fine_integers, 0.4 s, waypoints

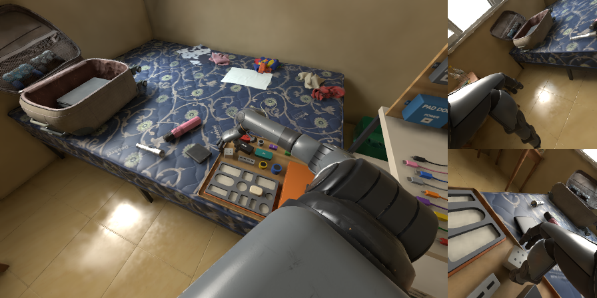R 536 -414 51, 0 0 -100, 66 75 0, 57, tips 17 10 124, 27 84 125, 6 83 125, -13 40 66. L 419 439 334, 0 0 -100, -100 0 0, 96, tips 17 13 122, 29 -106 123, 6 -107 125, -18 -107 121. Base. Head -38 50. Camera 111 -48 723, 51 -40 -77, -62 -79 0
53639,-41445,5050,-11041,-29367,2,5740,1716,966,12378,2690,8363,12490,560,8349,12484,-1310,4004,6626,41901,43864,33388,22212,-22216,0,9600,1686,1265,12195,2906,-10598,12349,560,-10691,12459,-1799,-10702,12099,0,0,0,-6644,8710

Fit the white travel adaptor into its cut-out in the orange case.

53646,-41447,3937,-11040,-29371,11,5553,1617,1091,12370,2691,8173,12487,560,8339,12487,-1335,3992,6558,41908,43896,33363,22211,-22213,1,9600,1686,1264,12196,2906,-10598,12349,560,-10691,12459,-1799,-10702,12099,-3,-3,1,-6629,8710
